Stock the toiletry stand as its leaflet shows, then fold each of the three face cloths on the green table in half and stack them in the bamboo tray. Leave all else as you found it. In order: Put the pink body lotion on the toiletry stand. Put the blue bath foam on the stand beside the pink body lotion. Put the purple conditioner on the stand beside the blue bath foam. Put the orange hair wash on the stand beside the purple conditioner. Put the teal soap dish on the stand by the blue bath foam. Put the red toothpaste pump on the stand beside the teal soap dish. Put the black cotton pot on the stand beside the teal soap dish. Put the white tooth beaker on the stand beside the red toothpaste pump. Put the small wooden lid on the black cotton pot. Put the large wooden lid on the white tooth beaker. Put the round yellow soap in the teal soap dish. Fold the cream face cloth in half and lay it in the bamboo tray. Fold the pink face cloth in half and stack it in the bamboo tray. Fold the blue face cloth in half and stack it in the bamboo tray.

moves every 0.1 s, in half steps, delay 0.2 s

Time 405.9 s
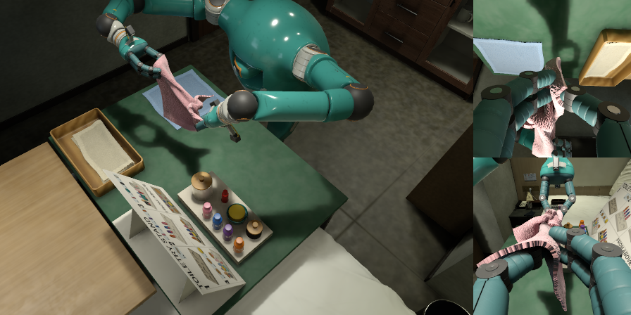C554 R450685457574517435434500425000t500492646i512505647m488506648e409695567 L486699422459579546425500433000t500510646i512496646m488495648e583662411

hold
hold
hold
hold
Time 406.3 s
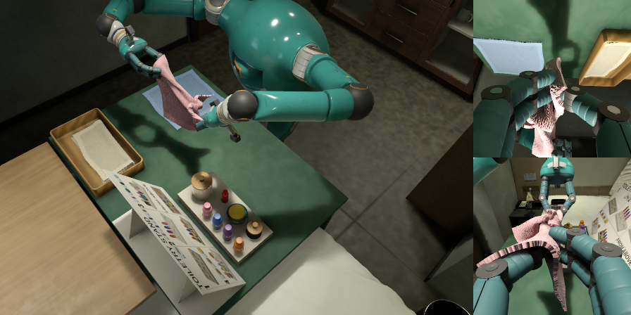C554 R450685457574517435434500425000t500492646i512505647m488506648e409695567 L486699422459579546425500433000t500510646i512496646m488495648e583662411

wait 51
R495498505
R490496510
R487496513
R487496515
R487496513e501492514
R487496513
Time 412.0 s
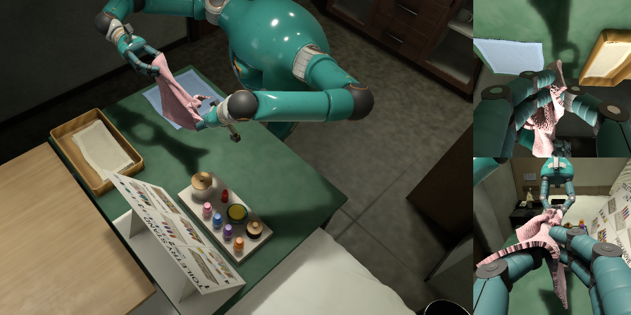C554 R448684459574517435434500425000t500492646i512505647m488506648e409695570 L486699422459579546425500433000t500510646i512496646m488495648e583662411

R489496513
R490500510
R493498506
hold
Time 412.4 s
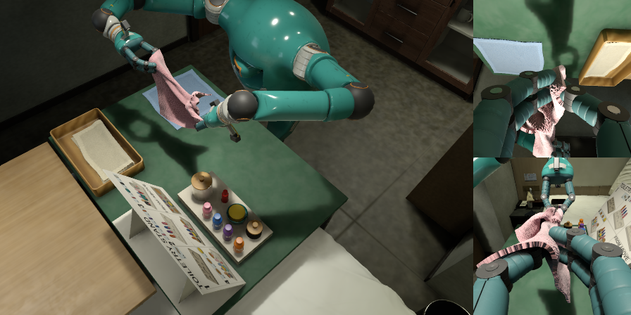C554 R446683462574517435434500425000t500492646i512505647m488506648e409694572 L486699422459579546425500433000t500510646i512496646m488495648e583662411

hold
hold
hold
hold
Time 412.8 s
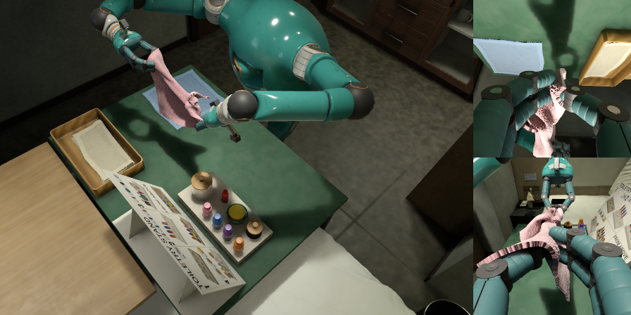C554 R445683462574517435434500425000t500492646i512505647m488506648e409694572 L486699422459579546425500433000t500510646i512496646m488495648e583662411

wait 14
R495500497 L499496504502498498500
R492500492502496500500 L500492508502496498500
R486500483505492497500 L499484515503492497500
R480500474505490497500 L498480519505490495500
R474502469505488495500 L497474523507490494500
